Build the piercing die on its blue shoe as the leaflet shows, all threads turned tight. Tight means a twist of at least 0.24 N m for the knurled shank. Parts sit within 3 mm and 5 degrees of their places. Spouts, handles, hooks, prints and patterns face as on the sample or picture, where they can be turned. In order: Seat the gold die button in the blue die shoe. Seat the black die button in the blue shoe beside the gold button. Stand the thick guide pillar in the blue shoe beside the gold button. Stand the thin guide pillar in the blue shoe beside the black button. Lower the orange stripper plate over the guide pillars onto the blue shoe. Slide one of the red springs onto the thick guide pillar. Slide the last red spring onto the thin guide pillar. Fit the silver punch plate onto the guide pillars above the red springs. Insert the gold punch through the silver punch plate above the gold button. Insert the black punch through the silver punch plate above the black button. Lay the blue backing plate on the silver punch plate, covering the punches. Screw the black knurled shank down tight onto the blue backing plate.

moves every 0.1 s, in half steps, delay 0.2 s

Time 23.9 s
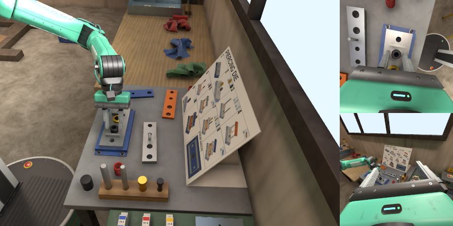C544 R426566311583515554556489418110e315613245 L458658391500595470400500502037e420622492

L497490500533500499500
L497492500521500499500
L497494500513500499473
hold
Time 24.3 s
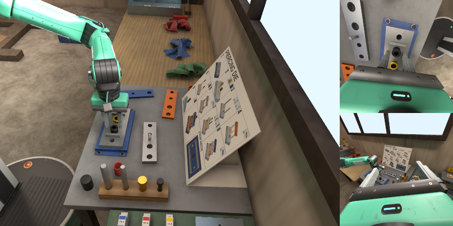C544 R426566311583515554556489418110e315613245 L459656391500600495400500502037e428616482

L499498501
L499498501500500500500
L499498501
hold
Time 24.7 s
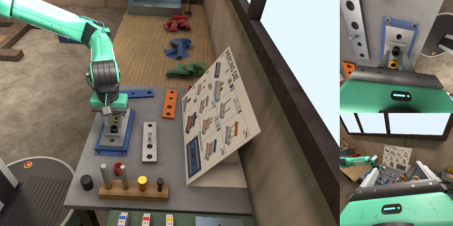C544 R426566311583515554556489418110e315613245 L458655391501600499400501502037e429614479

hold
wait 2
L499504501
L499512501
L497516503
